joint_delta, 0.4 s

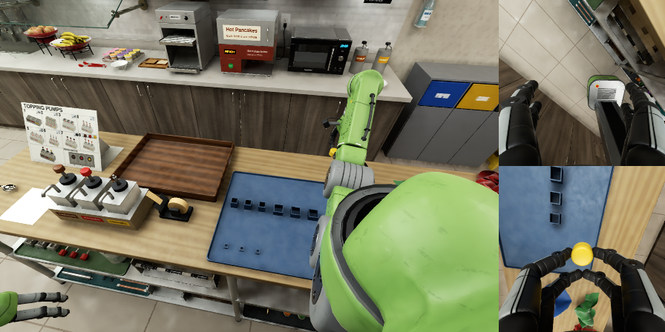R joints 55 41 36 42 104 166 84, 404 -667 272, 0 0 -100, 82 -58 0, 25, tips 18 -20 147, 18 21 146, -18 7 142, -18 -6 142. L joints 18 -18 83 50 65 -154 138, 469 319 190, 0 0 -100, 0 -100 0, 126, tips 18 74 147, 18 -74 147, -18 -74 147, -18 74 147. Torso joints 835. Base. Head -35 45. Camera 97 -51 804, 58 -40 -71, -57 -82 0

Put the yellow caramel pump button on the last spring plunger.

R504507489503506495501485t500509497i498488496m500503501r500497501 L495491508502501498506500 B569589498
